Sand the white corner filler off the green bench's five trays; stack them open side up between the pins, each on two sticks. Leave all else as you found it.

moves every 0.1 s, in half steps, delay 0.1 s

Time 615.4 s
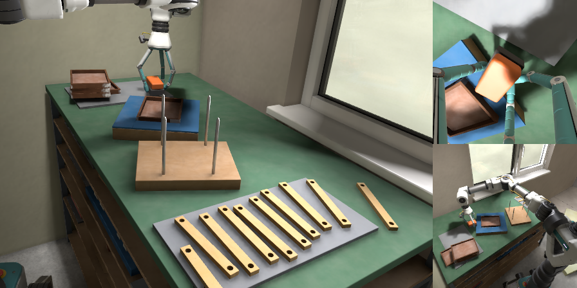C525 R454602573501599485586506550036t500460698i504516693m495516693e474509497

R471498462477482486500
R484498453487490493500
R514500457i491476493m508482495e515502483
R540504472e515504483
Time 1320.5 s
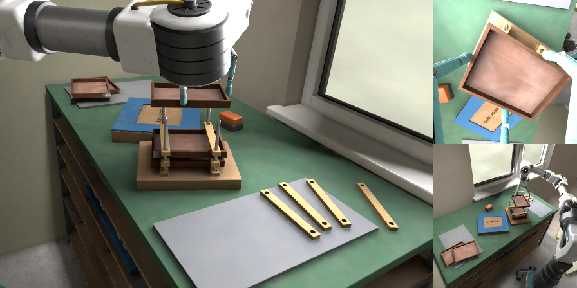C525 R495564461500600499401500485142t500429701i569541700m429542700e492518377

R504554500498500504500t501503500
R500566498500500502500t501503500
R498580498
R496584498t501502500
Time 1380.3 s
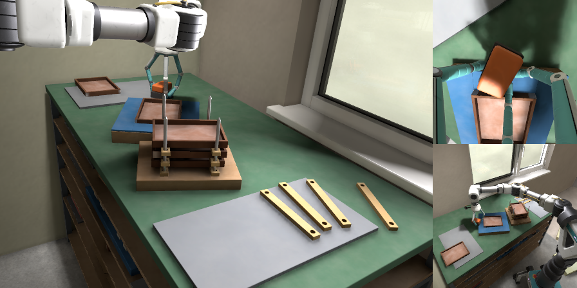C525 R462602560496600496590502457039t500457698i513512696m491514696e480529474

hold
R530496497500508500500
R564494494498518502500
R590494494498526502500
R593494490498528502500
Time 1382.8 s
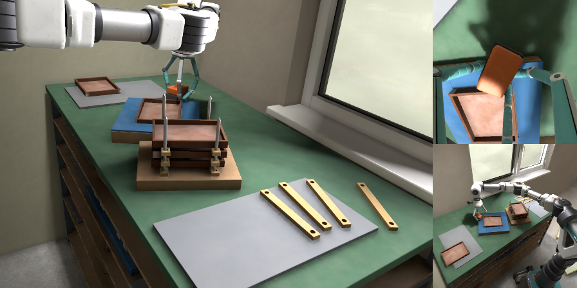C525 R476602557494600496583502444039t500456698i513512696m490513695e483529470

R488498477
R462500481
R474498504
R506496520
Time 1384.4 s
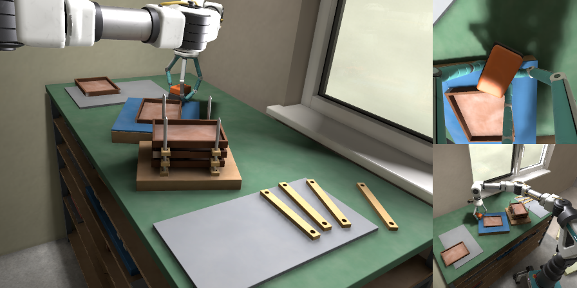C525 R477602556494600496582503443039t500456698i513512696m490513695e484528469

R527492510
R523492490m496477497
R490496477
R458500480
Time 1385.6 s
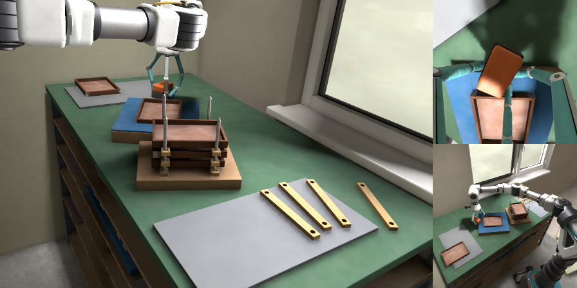C525 R463602560496600496589501455039t500456698i513512696m490513695e479529474

hold
hold
R530496495500508502500
R562494494500516502500
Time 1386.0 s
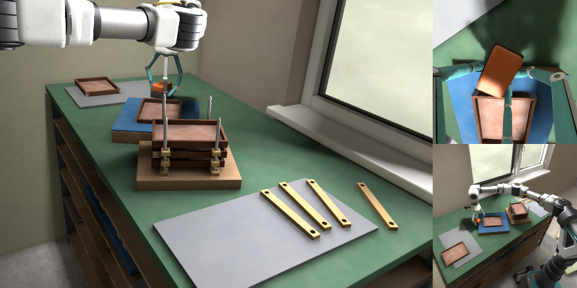C525 R462602560496600496590501456039t500456698i513512696m490513695e480529474

R590494494498524502500
R593494490498524502500
R570494480
R541494468500510500500
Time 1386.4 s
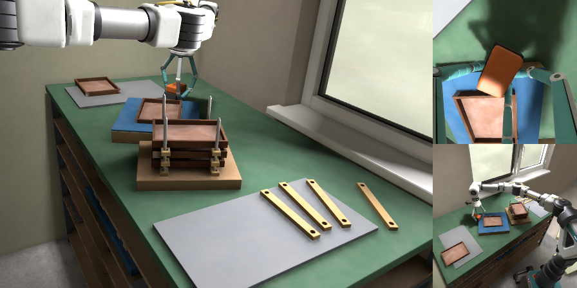C525 R476602559494600495584502445039t500456698i513512696m490513695e481528473

R495498468
R462500479
R474500504
R504496520
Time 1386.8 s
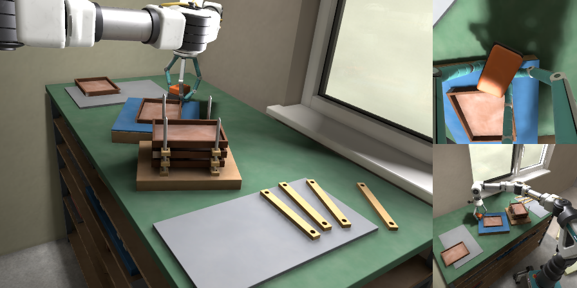C525 R477602556494600496582503443039t500456698i513511696m491513695e484528469

R527492510
R521494488
R490498475
R462500479
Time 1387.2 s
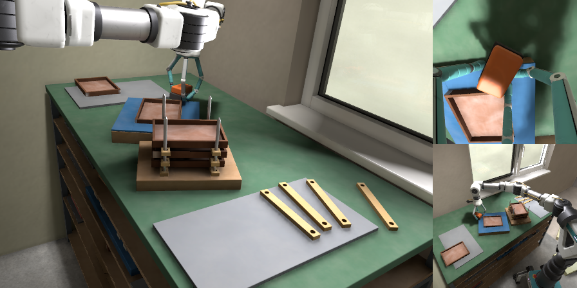C525 R479602557494600495582502443039t500456698i513512696m490513695e483528470

R474498504
R504496520
R527492510
R523492490
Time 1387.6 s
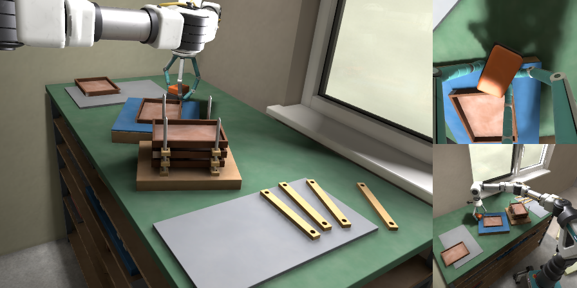C525 R477602558494600495582502443039t500456698i513512696m490513695e483529470

R490498477
R462500479
R474498504
R506496520
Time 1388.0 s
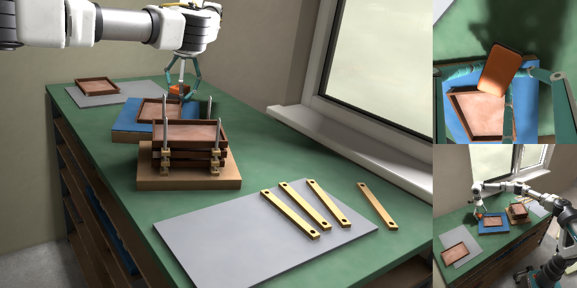C525 R477602556494600496582502443039t500456698i514511696m491513695e484529469

R527492510
R523492490
R488498477
R460500479
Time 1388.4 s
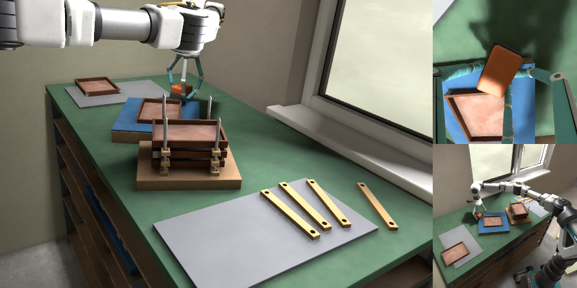C525 R480602557494600495582502443039t500456698i513512696m490513695e483529470

R474498504
R506494520
R527492510
R523494490
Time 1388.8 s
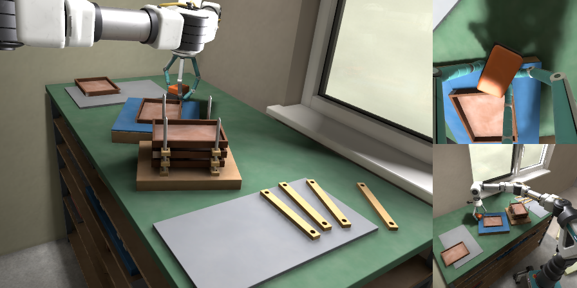C525 R477602558494600495582502443039t500456698i513512696m490513695e483529470

R490498477
R458500480
R454498506
R462498525500496500500
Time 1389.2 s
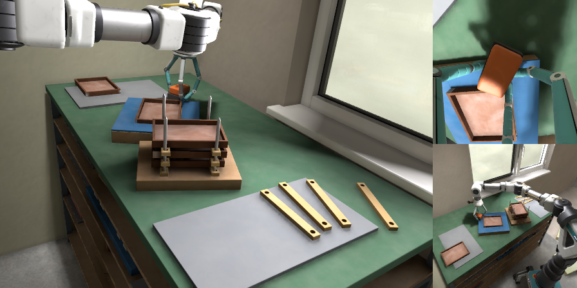C525 R476602556494600496582502443039t500456698i514511696m491513695e484529469

R442494529502484498500
R415496520502470498500e475498530
R420496507502472498500
R448494501
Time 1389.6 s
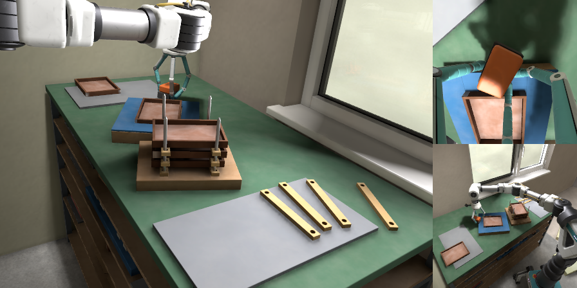C525 R466602560495600496587502451039t500456698i513512696m490513695e480529473

hold
hold
hold
R530496495500508500500
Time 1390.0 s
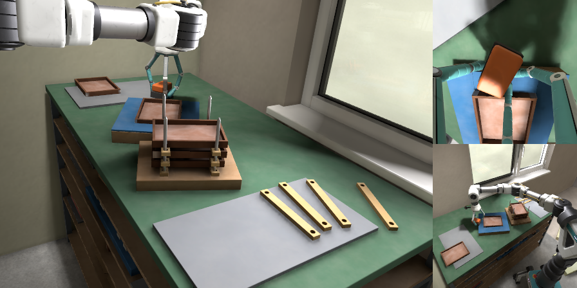C525 R462602560496600496590502455039t500456698i513512696m490513695e479529474

R562496494500516502500
R590494492498524502500
R593494490498524502500
R570494480500518500500
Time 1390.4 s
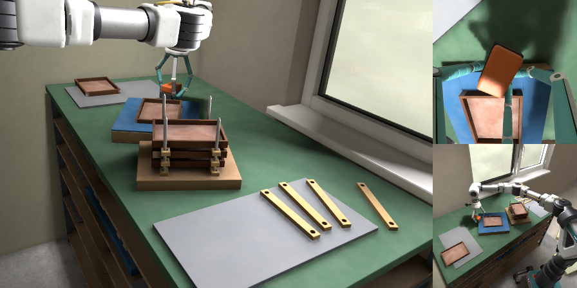C525 R472602560494600495585502448039t500456698i513512696m490513695e481528473

R539494468
R493498468
R462500479
R474500504
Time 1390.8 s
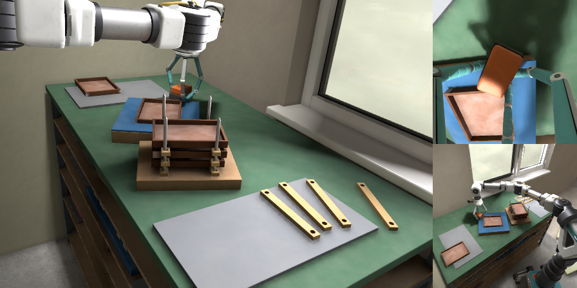C525 R478602556494600496582503443039t500456698i514511696m491513695e484528469

R506496520
R527492510
R523492490
R488498477500500500500
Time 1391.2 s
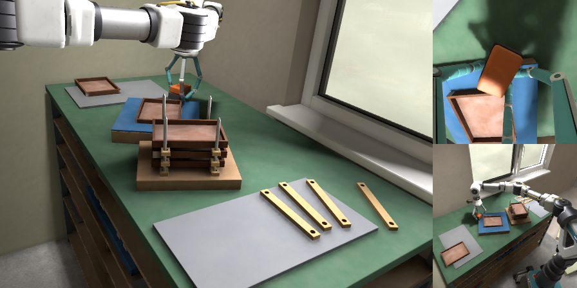C525 R479602558494600496582502443039t500456698i513512696m490513695e483528471

R462500479
R474498504
R506496520
R527492510
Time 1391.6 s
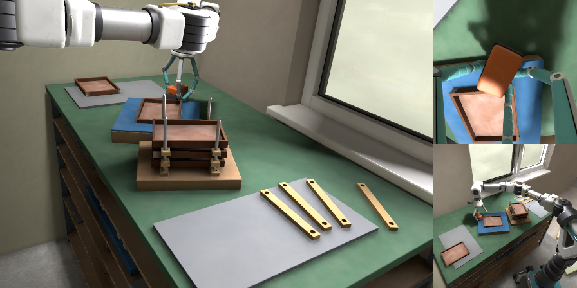C525 R476602556494600496582502443039t500456698i513512696m490513695e484529469

R523494488
R490498475
R458500480
R454500506
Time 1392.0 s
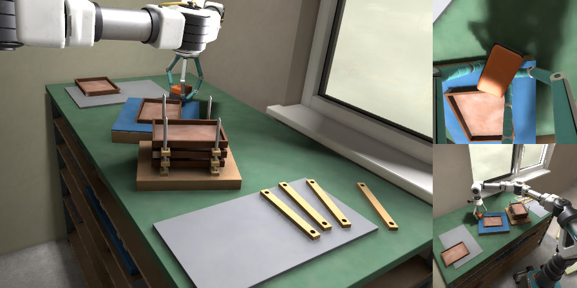C525 R478602556494600496582502443039t500456698i514511696m491513695e484528469

R460498528498498500500
R440494529500484498500
R416494522502472498500
R420496507504472498500
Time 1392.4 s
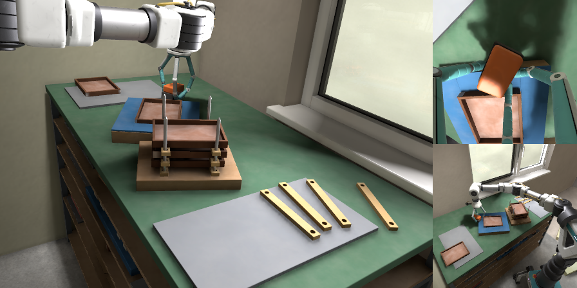C525 R470602559495600495584502446039t500456698i513512696m490513695e481529472

R450496498
hold
hold
hold
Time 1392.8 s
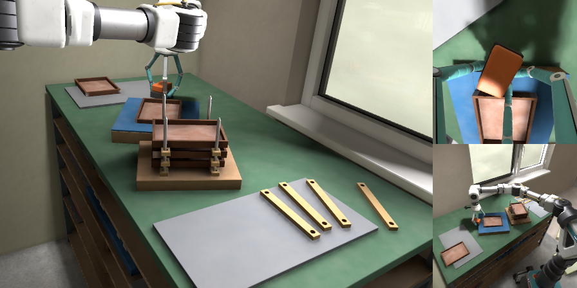C525 R462602560496600496589502455039t500456698i513512696m490513695e480529474

hold
R532494497500508500500
R564494494498516502500
R590494494498524502500
R593494490498524502500
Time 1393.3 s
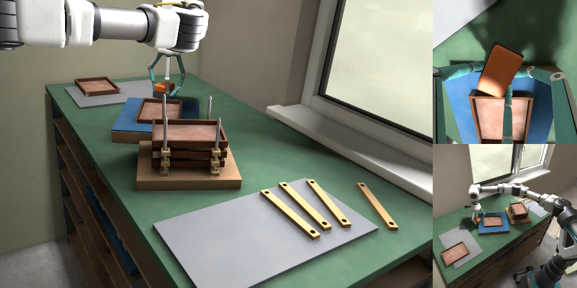C525 R466602560496600496588502452039t500456698i513512696m490513695e480529473

R570494480500518500500
R539494468
R493498468
R462500479
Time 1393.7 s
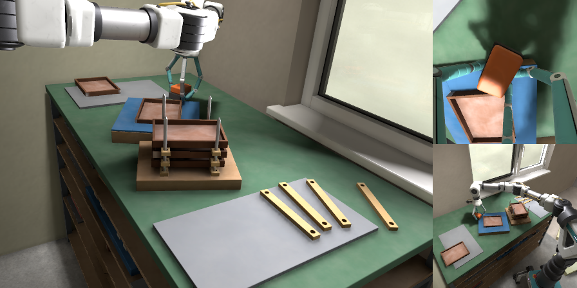C525 R479602557494600496582502442039t500456698i513512696m490513695e483529470

R474498504
R506494520
R527490510
R523492490
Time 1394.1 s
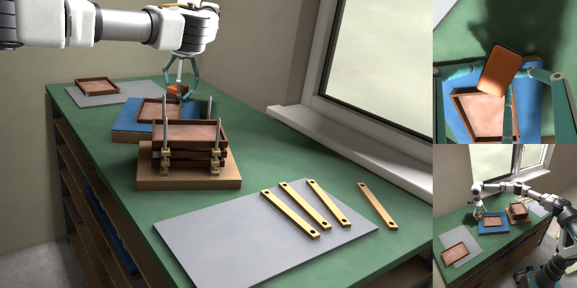C525 R476602557494600496581502442039t500456698i513512696m490513695e483529470

R488498477
R462500479
R474498504
R506496520i499479495m493477498
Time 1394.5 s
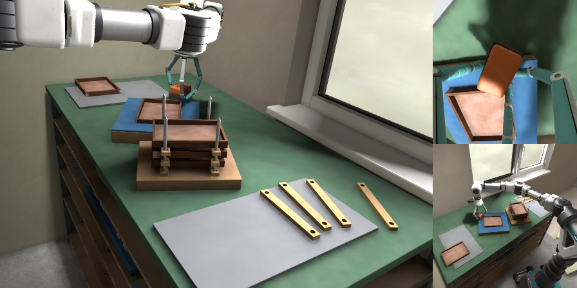C525 R477602556494600496581503442039t500456698i514511696m492513695e484529468

R527492510
R523494490
R488498477
R458500480e507500491
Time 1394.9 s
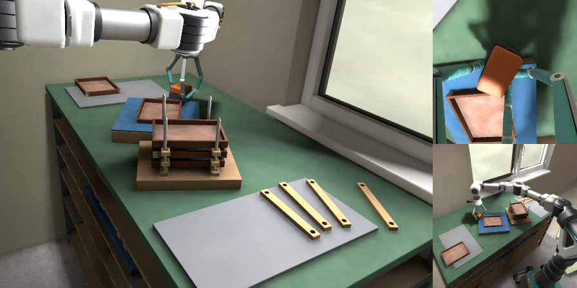C525 R479602557494600496581502442039t500456698i513512696m490513696e483529470

R454500506
R460498526498496500500
R440494529500484500500
R416496522502472498500
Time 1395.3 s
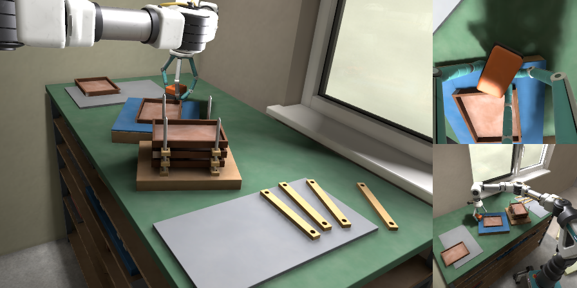C525 R474602557494600496582502442039t500456698i513512696m490513696e483529470

R420496507504472498500i501478496m495477496
hold
hold
hold
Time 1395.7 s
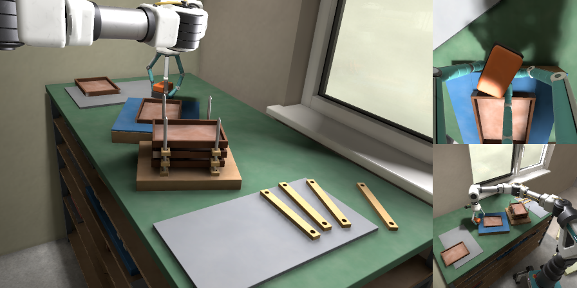C525 R463602560496600496589502454039t500456698i513512696m490513695e480529474

hold
R498496498
R514496497500504500500
R546494496498512500500
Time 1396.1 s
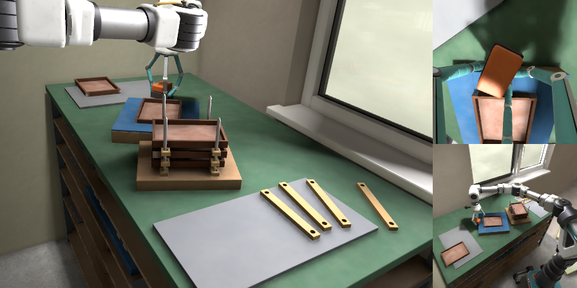C525 R462602560496600496589502455039t500456698i513512696m490513695e480529474

R576494493498520502500
R594494494498524502500
R583494485498520502500
R558494473
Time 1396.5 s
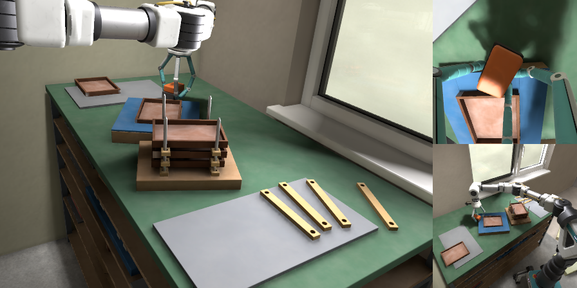C525 R474602559494600496584502446039t500456698i513512696m490513695e481529473

R517496466500506500500
R473500470
R463500491
R489498515
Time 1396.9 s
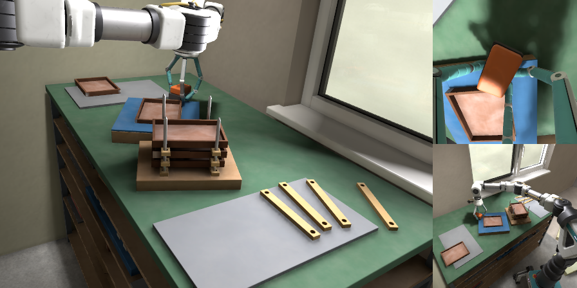C525 R477602556494600496582503442039t500456698i514511696m492513695e484528469

R518494516
R530492499
R506496481
R470498475
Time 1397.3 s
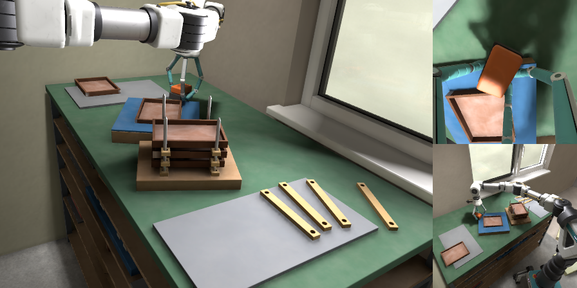C525 R479602557494600495582502442039t500456698i513512696m490513695e482528471

R453500492
R462498520
R462496529500492498500
R448494527502476498500
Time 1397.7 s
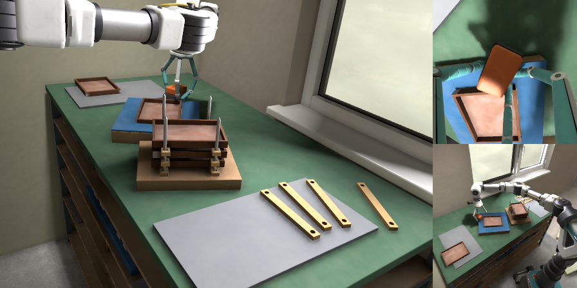C525 R474602557494600495582502442039t500456698i514512696m490513695e483529470

R431496512504466498500
R432496502504468498500
R450496498504478498500
R472496499
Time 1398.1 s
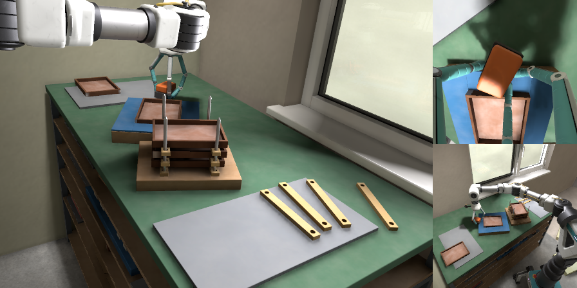C525 R465602560496600496590502456039t500456698i513512696m490513695e480529473

R488496499500494500500
hold
hold
hold
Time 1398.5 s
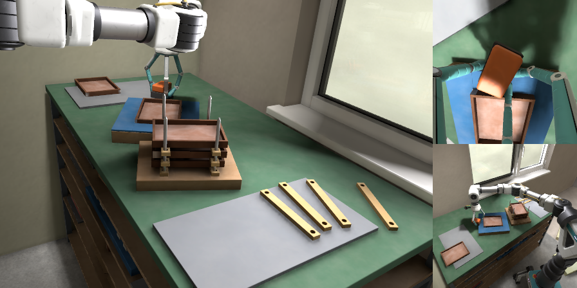C525 R462602560496600496592502460039t500456698i513512696m490513695e480529474

R496496498500494500500
R494496503500486502500
R491496507500476502500
R489496513500466502500
